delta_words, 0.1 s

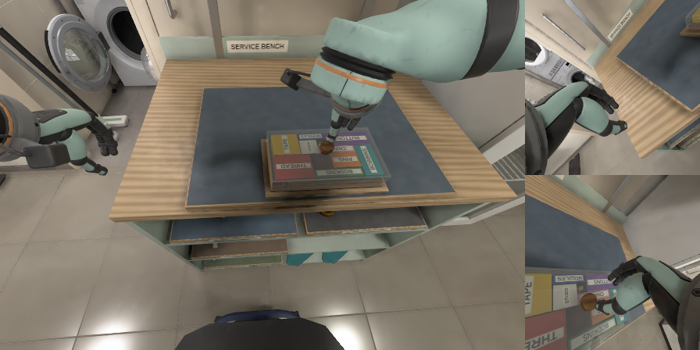R 156 280 289, 2 100 2, 68 -3 73, 41, tips 13 12 105, 18 66 106, 3 66 105. L -245 262 200, 0 100 0, 6 0 -100, 25, tips 13 -21 105, 17 -58 105, 3 -58 105. Base. Head -3 39. Camera 403, 2 84 55, 100 -2 0

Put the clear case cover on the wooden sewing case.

R right 35 up 16 away 19 tipaway 0 open 1t500500500i500501500m500500500 L right 0 tipaway 0 open 1t500500500i500500500 B500500500
